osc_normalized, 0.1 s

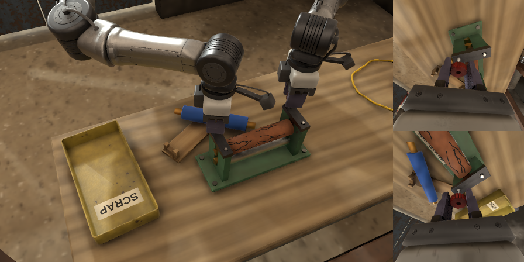R 642 -91 160, 0 0 -100, 88 -47 0, 31. L 641 109 161, 0 0 -100, 90 -43 0, 31. Base. Camera 1078 -319 738, -58 24 -78, 38 93 0

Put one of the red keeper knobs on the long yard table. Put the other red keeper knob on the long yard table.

[0.006, -0.048, 0.029, 0.000, 0.000, -0.073, 1.00, -0.033, 0.033, 0.027, 0.000, 0.000, -0.080, 1.00, 0.000, 0.000, 0.000]
